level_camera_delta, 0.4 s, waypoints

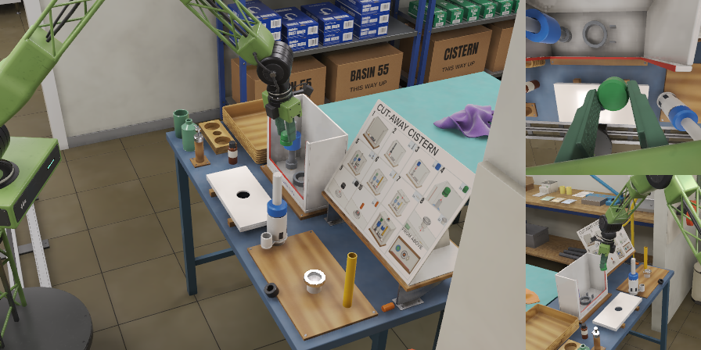R 68 890 1522, 15 98 14, 61 2 -79, 34. Base. Camera 1908, 0 56 83, 100 0 0

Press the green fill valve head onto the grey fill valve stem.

R510497616505492492466 B500500500
